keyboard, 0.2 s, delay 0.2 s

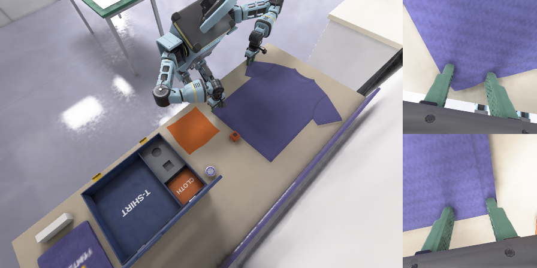R 34 1036 708, 0 100 -1, -74 -1 -68, 45. L 306 1036 1116, 0 100 0, -74 0 -68, 44. Base. Camera 1850, -6 89 45, 100 6 0

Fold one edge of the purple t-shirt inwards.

R> d1 w1 x14 L> x12
